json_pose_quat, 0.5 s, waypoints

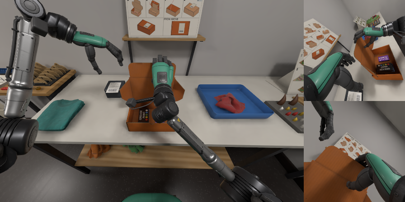R 567 -19 261, 91 1 -42, 42 1 91, 60, tips 15 10 125, 21 85 125, 4 84 125, -12 85 122, -27 89 109. L 550 172 291, 9 -19 -98, -42 88 -21, 75, tips 15 -2 125, 21 -92 126, 4 -92 125, -12 -92 122, -27 -91 108. Base. Head 0 35. Camera 155 1 472, 73 0 -69, 0 -100 0
{"right": {"position": [0.567, -0.019, 0.261], "rotation": [0.380, 0.592, 0.599, 0.383], "gripper": 0.060, "thumb": [0.015, 0.010, 0.125], "index": [0.021, 0.085, 0.125], "middle": [0.004, 0.084, 0.125], "ring": [-0.012, 0.085, 0.122], "little": [-0.027, 0.089, 0.109]}, "left": {"position": [0.550, 0.172, 0.291], "rotation": [0.021, -0.218, 0.970, -0.103], "gripper": 0.075, "thumb": [0.015, -0.002, 0.125], "index": [0.021, -0.092, 0.126], "middle": [0.004, -0.092, 0.125], "ring": [-0.012, -0.092, 0.122], "little": [-0.027, -0.091, 0.108]}, "base": [0.000, 0.000, 0.000], "head": [0.001, 0.602]}

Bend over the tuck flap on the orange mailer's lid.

{"right": {"position": [0.532, -0.019, 0.241], "rotation": [0.378, 0.593, 0.599, 0.382], "thumb": [0.015, 0.009, 0.125], "index": [0.021, 0.083, 0.125], "little": [-0.028, 0.085, 0.109]}, "left": {"position": [0.583, 0.133, 0.246], "rotation": [0.015, -0.158, 0.983, -0.095], "gripper": 0.072, "thumb": [0.015, -0.003, 0.124], "index": [0.021, -0.090, 0.125], "middle": [0.004, -0.090, 0.125], "ring": [-0.012, -0.091, 0.122], "little": [-0.028, -0.092, 0.108]}, "head": [0.000, 0.602]}
